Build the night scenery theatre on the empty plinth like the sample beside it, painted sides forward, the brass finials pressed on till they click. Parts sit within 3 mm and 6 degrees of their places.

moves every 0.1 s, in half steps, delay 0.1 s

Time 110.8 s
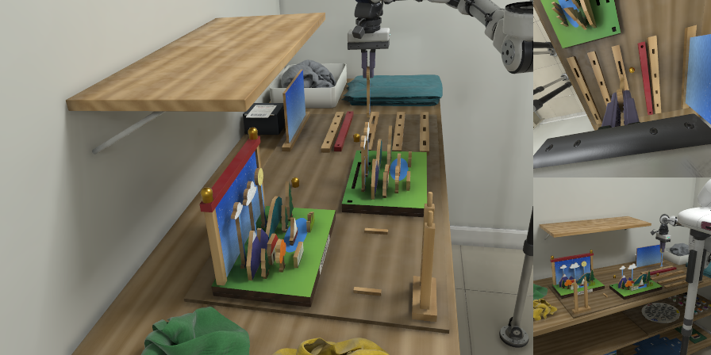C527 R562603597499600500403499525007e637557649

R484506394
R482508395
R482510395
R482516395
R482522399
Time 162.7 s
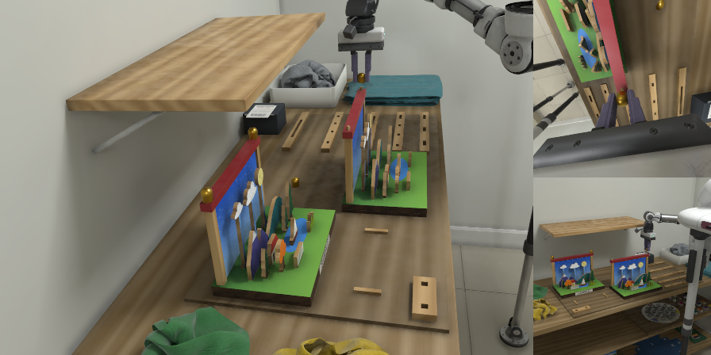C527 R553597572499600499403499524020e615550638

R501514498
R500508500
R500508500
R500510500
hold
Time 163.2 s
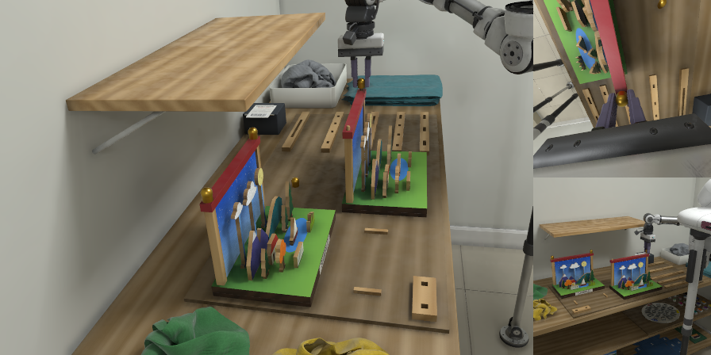C527 R553601571499600499403499524020e615551638

hold
hold
R500504500
R500510500
R500514500
R500516500
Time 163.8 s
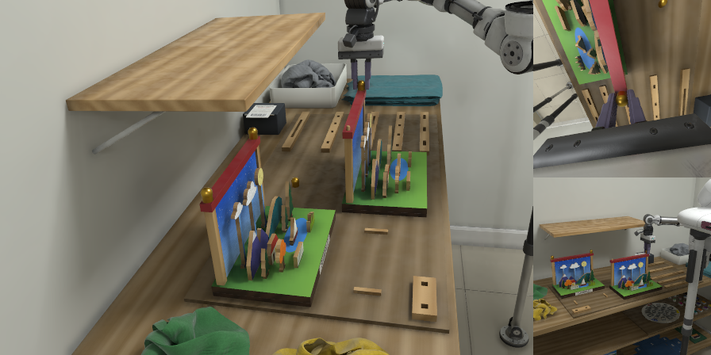C527 R553602571499600499403499524020e615552638

R500526500
R500532500
R500534500
hold
hold
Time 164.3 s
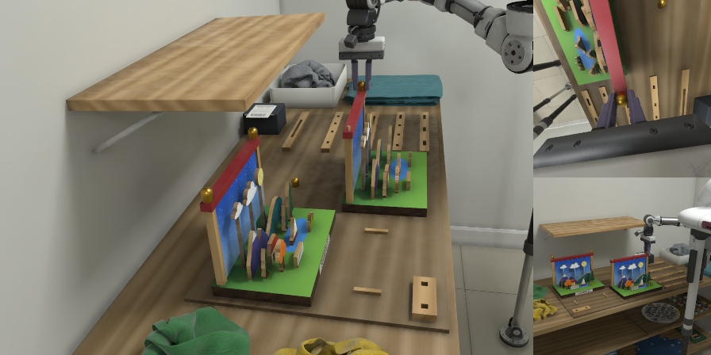C527 R553602571498600499403498524020e615552639

R499518502501500498500
R500506500500500500500
R500502500
R500500500500500500510
R500498500500500500509
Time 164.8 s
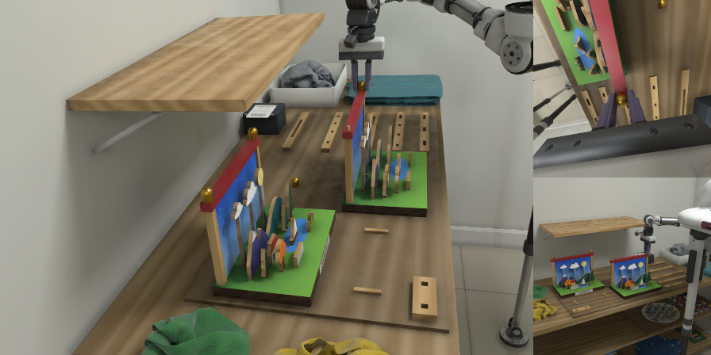C527 R553602571498600499403498524020e615552639

hold
hold
R500498500
R500486500
R501470503
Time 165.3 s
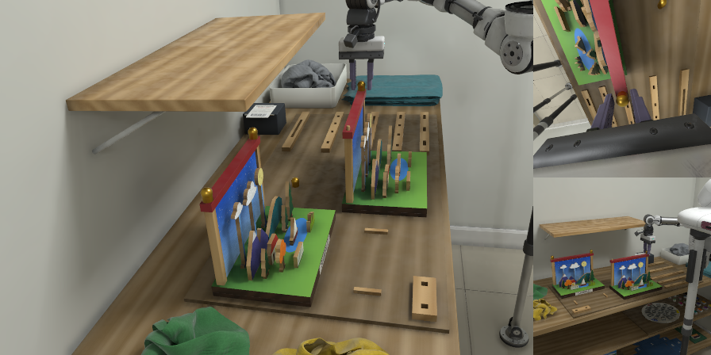C527 R553601571498600499403498524030e615551638

R501450509
R503438520499500502503
R510454547496500500500
R519482569493500502510
R528512568490500503500
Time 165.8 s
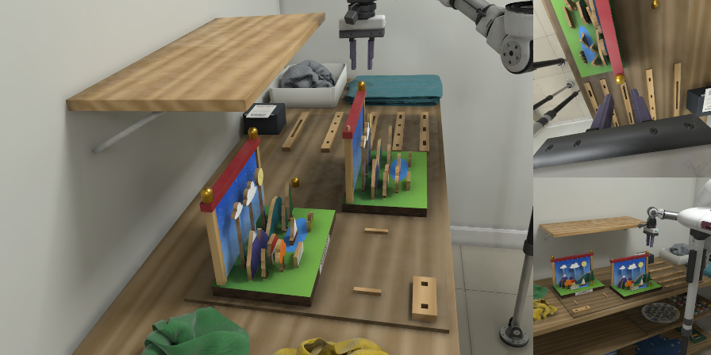C527 R555589581497600496403498524039e624550642

R533538553490500503500
R524568539488500504500
R511590528486500503500
R496600522485500505500
R485600516485500505503
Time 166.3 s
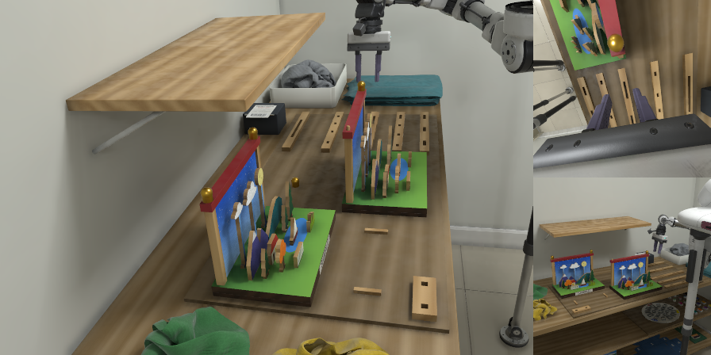C527 R560608591493598484403497524039e637568652

R476598506483500504500
R465596497483500504500
R451588482483500504500
R441574465485500505500
R432556449488502504500
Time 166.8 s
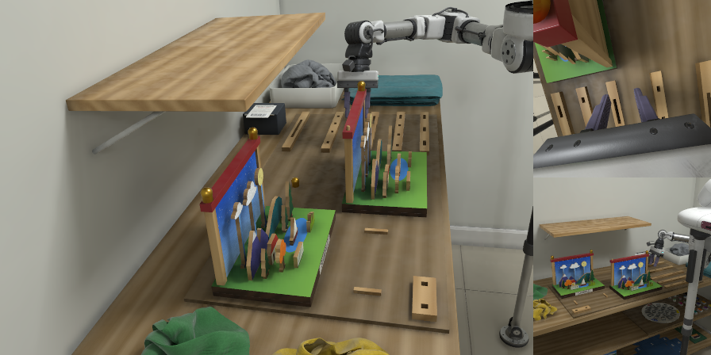C527 R549633588490594469403497524042e633587652

R428538436488502504500
R427520428488500504500
R426508423489500502500
R427498421490500503500
R430494420490500503500
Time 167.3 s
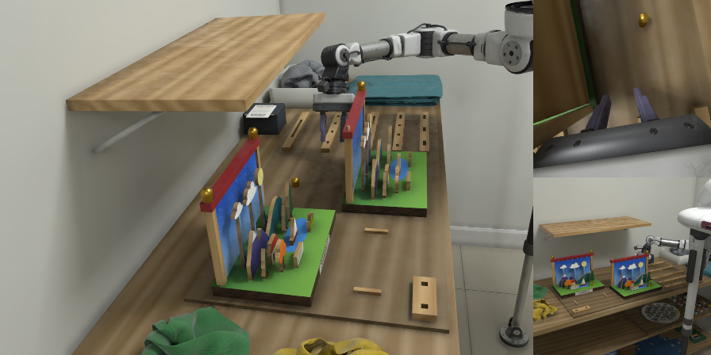C527 R529638569488590459403498525042e612593643

R430490418490502503500
R430490418493502502500
R432490419493500502500
R435494422493500502500
R444504432
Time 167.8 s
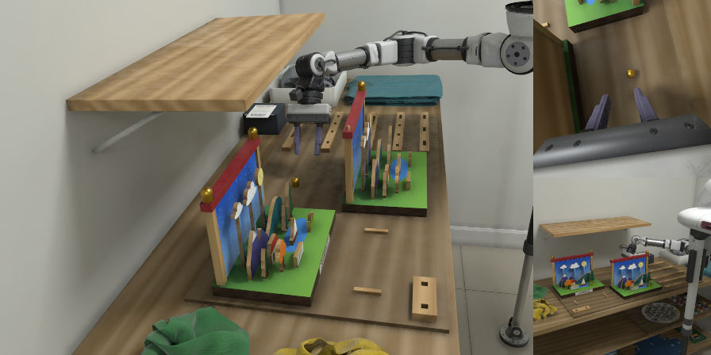C527 R510636547487587452403499525042e592594627

R457512445
R475518469499500502500
R491520490
R498514499
hold
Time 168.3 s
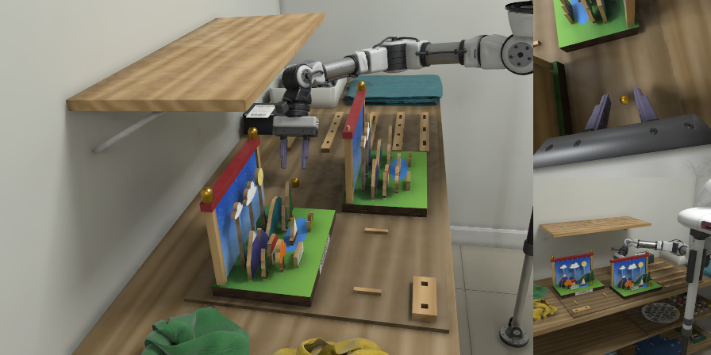C527 R504640539486586452403498525042e586595620

hold
hold
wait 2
R500518500499502502500
R502536501
R502546501
